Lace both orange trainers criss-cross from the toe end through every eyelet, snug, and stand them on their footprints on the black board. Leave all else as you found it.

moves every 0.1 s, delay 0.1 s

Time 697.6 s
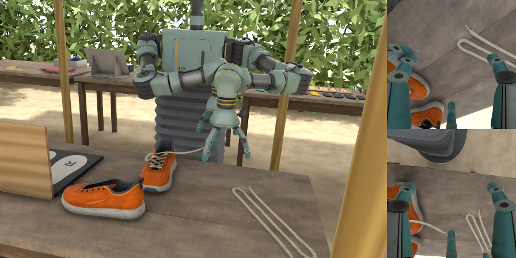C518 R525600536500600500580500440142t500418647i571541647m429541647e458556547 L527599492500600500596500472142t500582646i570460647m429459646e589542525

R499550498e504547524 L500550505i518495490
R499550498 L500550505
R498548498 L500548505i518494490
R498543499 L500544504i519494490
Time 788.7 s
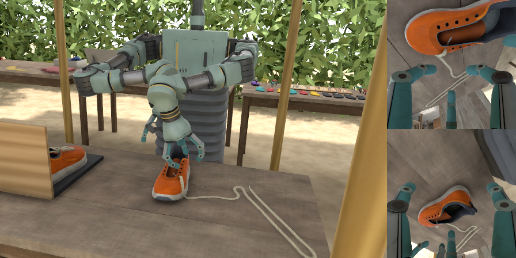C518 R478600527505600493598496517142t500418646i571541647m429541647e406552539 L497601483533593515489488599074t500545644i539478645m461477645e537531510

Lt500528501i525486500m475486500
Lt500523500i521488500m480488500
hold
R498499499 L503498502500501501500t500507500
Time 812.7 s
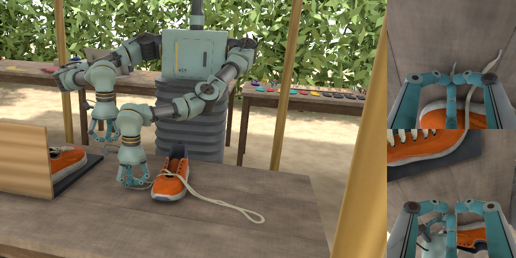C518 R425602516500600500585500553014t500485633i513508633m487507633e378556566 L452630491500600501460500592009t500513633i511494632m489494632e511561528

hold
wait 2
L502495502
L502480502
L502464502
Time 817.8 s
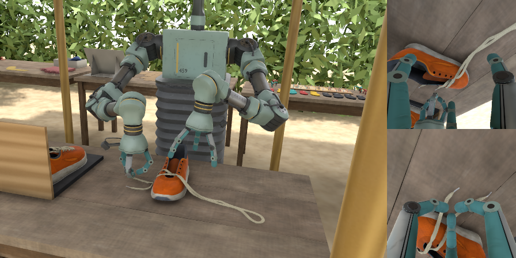C518 R454622492500600500515500599014t500485633i513508633m487507633e414577548 L503603496485599494579508440142t500582647i570459647m429459647e572573522

hold
L500499501500500499500
hold
hold
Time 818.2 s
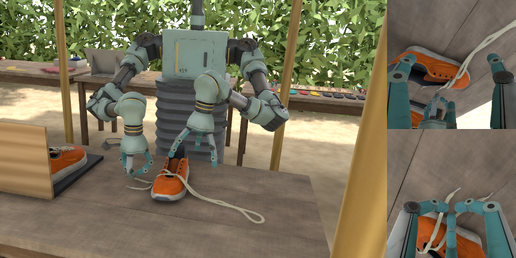C518 R454622492500600500514500599014t500485633i513508633m487507633e414577548 L504603496485599494578508438142t500582647i570459647m429459647e572573523

hold
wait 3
R499498502
hold
hold
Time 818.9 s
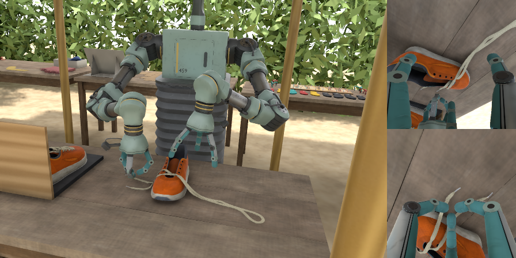C518 R454622492500600500514500599014t500485633i513508633m487507633e414577548 L504603496486599494578508438142t500582647i570459647m429459647e572572522

hold
R502503500500515500500
R503508498500530500500
R504511497500542500500e509504499
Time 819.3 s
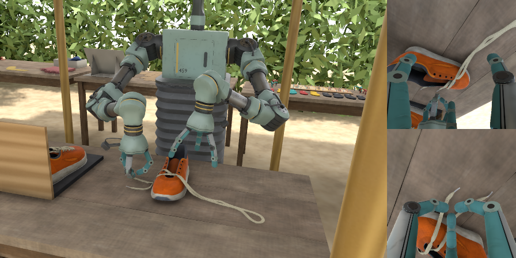C518 R454622492500600500522500598014t500485633i513508633m487507633e414577548 L504603496486599494578508438142t500582647i570459647m429459647e572572522

R503512497500544500500e510505500
R503512498500545500500e510506500
R503513498500545500500
R503512498500545500500
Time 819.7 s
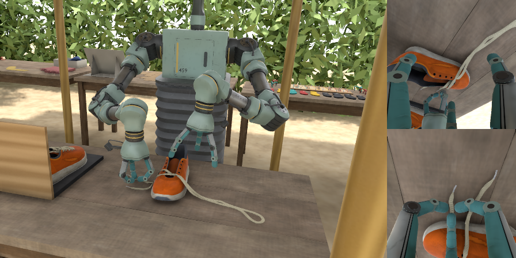C518 R455627490500600500567500574014t500485633i513508633m487507633e416579548 L504603496486599494578508438142t500582647i570459647m429459647e572572523

R503512498500542500500
R502510499500530501500 L500498501
R502509500
R501508501
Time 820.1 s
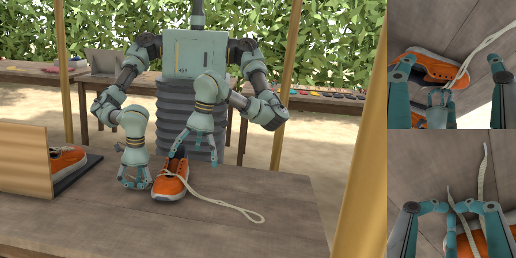C518 R456631489500600500592500538014t500485633i513508633m487507633e418580548 L504603496486599494578508438142t500582647i570459647m429459647e572572523

R500507501
hold
R500501501
hold
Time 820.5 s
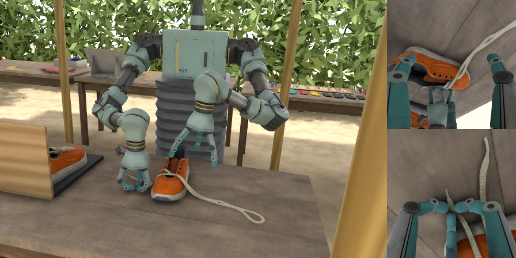C518 R456634489499600500593500536014t500485633i513508633m487507633e419581549 L504603496486599494578508438142t500582647i570459647m429459647e572572522

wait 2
Rt500505499i496498500m504498500
Rt500506499
Rt500505500i496497500m505497500
Rt500504500i496497500m505497500
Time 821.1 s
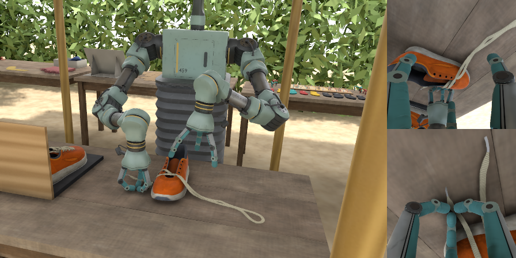C518 R456634489500600500593500537008t500489632i511507633m489506633e419581549 L504603496486599494578508438142t500582647i570459647m429459647e572572522

Rt500504500i496497500m505497500
R500499501t500504500i495497500m505497500
Rt500505499i495497499m505497499
R500500501t500506499i494497499m506496499
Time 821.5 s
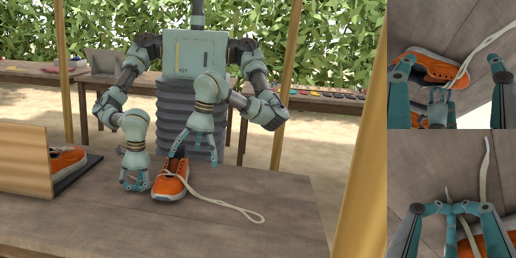C518 R456634489500600500593500537000t500493633i507504634m493504634e419581549 L504603496486599494578508438142t500582647i570459647m429459647e572572522

Rt500503498i497498498m503498497
Rt500505496i493496495m507496494
Rt500507494i491495493m509494492
Rt500507495
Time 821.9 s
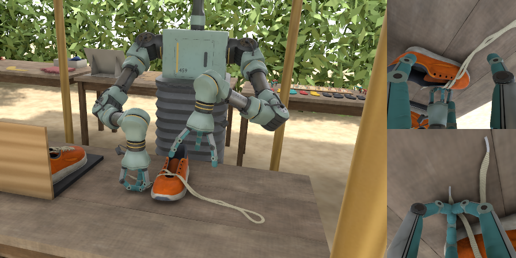C518 R456634489500600500593500537000t500494634i507504634m494504635e419581549 L504603496486599494578508438142t500582647i570459647m429459647e572572522

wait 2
R499490502
R499479500
R497467495
R494461490
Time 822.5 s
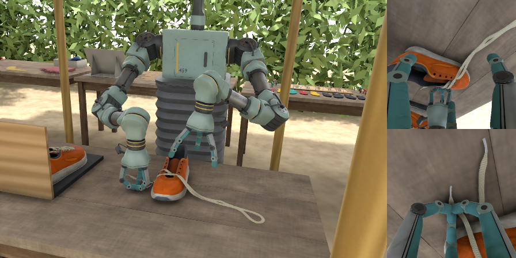C518 R456632489500600500593500537000t500494634i507504634m494504635e418580548 L504603496486599494578508438142t500582647i570459647m429459647e572572522

R492459484
R489462480
R487471476
R484480473
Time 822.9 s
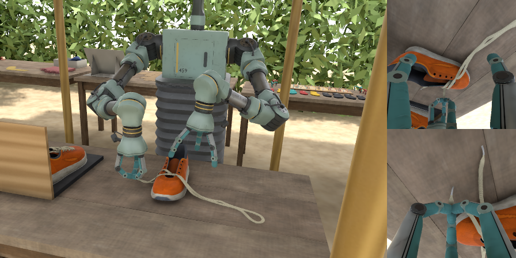C518 R453619484500600500593500537000t500494634i507504634m494504635e416572543 L504603496486599494578508438142t500582647i570459647m429459647e572572522

R483488471
R483491472
R488494480
hold
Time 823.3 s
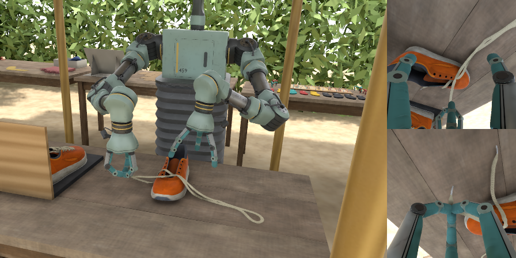C518 R447614475500600501593500537000t500494634i507504634m494504635e419565538 L504603496486599494578508438142t500582647i570459647m429459647e572572522

hold
hold
hold
hold
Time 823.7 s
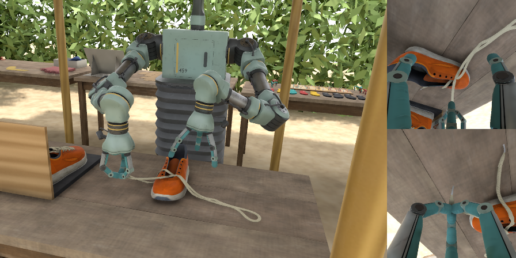C518 R446613472500600500593500537000t500494634i507504634m494504635e420564537 L504603496486599494578508438142t500582647i570459647m429459647e572572522

hold
R502503500 L498511501
R504508498 L496524501
R506513497 L495535502
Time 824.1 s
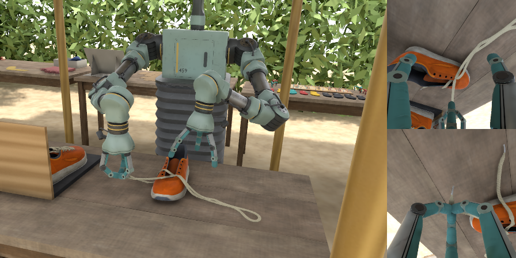C518 R446614472499600500593500537000t500494634i507504634m494504635e420564537 L504603496486599494578508438142t500582647i570459647m429459647e572573523

R507514497 L495535501e485534522
R506514497 L497527501
R506514497 L498519501
R506514497 L499511501
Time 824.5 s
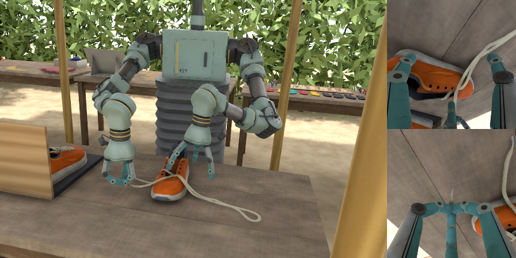C518 R448619470499600501593500536000t500494634i507504634m494504635e424566536 L502615496486599495578508438142t500582647i570459647m429459647e568583529

R506512497499503500500 L500509502
R505502500499513500500 L500509502
R504491504499526501500 L500508502
R503483507499535501500 L501504506
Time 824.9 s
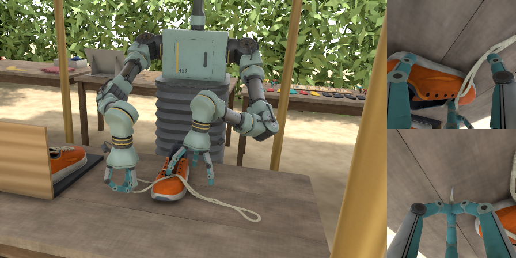C518 R450623469500600500594500533000t500494634i507504634m494504635e427567536 L502619496486599494578508438142t500582647i570459647m429459647e567586532

R503480509498539502500e498501501 L502499510
R505480510498539502500 L503495513
R506481511498540502500 L503494514
R508483512498540501500 L503494514
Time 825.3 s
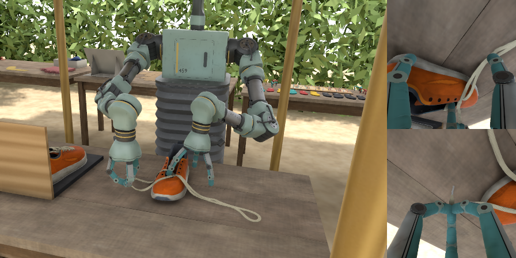C518 R451618471497600499600502491000t500494634i507504634m494504635e426567537 L502620498486599494578508438142t500582647i570459647m429459647e568587533

R509484512498540501500 L503494514
R510486513498540501500 L503494515
R511487513498540501500 L503492514e505499500
R513489514497540501500 L502481510
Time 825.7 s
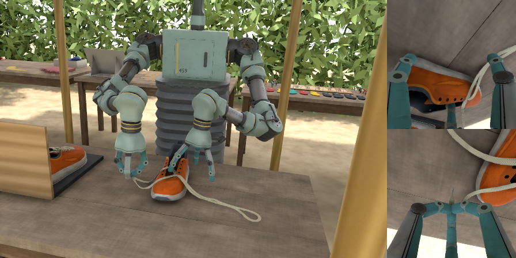C518 R454613474495600498585503448000t500494634i507504634m494504635e424566537 L503619503486599494578508438142t500582647i570459647m429459647e571586533

R514490514497540500500 L501470506
R514491514497540500500 L500459502
R514493514497540500500 L500459504500499500500
R515494514496540501500e502494497 L498467518501494499500e504467479
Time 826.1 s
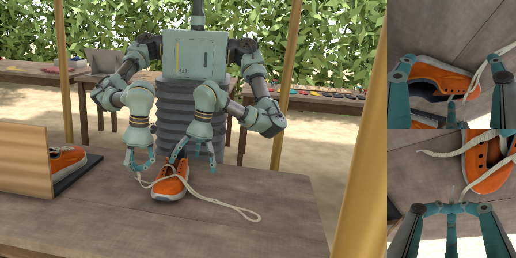C518 R458610478493600497552501415000t500494634i507504634m494504635e422564536 L504611505486599494578507438142t500582647i570459647m429459647e574580528

R516495514496540501500e503495497 L497478535502489497500e501471482
R516496514496540500500e504495497 L496487548503485495500e497472483
R515496513496537500500e504494496 L497491550503484495500e494472484
R511497509497527500500 L498494536502488496500e494479488
